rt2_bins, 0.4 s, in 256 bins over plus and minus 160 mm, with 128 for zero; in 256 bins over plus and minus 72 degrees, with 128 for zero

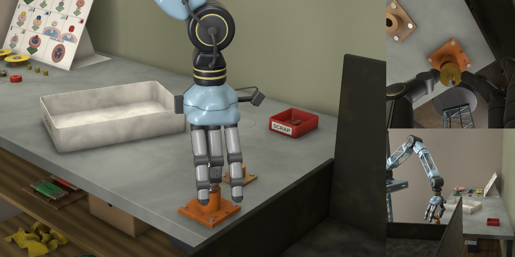R 778 -150 91, -1 -3 -100, -34 -94 4, 34, tips 0 -29 176, 30 94 177, 0 28 177, -30 95 176. Camera 278 -994 603, 44 80 -40, 87 -49 -1

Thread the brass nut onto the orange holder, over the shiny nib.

0 128 128 129 127 128 51 223 128 128 128 128 128 128 128 128 128 128 128 128
